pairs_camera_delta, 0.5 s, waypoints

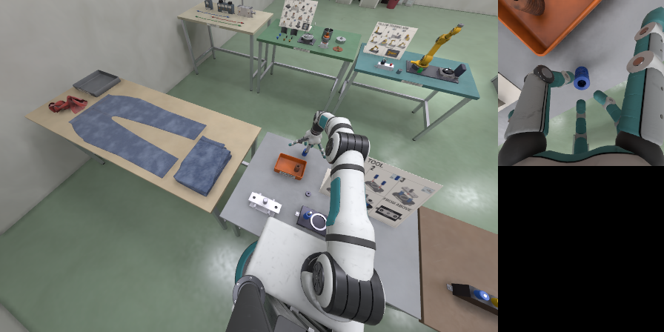R 379 -118 1071, 0 51 86, 43 -77 46, 46, tips 0 -31 146, 110 -36 132, 18 25 146, -18 25 147, -113 -37 129. Base. Camera 1790, 0 -51 -86

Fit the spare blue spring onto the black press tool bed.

position x=+0 y=+15 z=+27 rotation rx=-0.1 ry=+0.3 rz=+0.4 grip=-10 thumb thumb_x=+0 thumb_y=+6 thumb_z=+1 index index_x=+4 index_y=-1 index_z=-4 middle middle_x=-4 middle_y=-5 middle_z=+1 ring ring_x=+3 ring_y=-5 ring_z=+0 little little_x=+0 little_y=+0 little_z=+0 | base forward=+0 left=+0 turn_left=+0.0
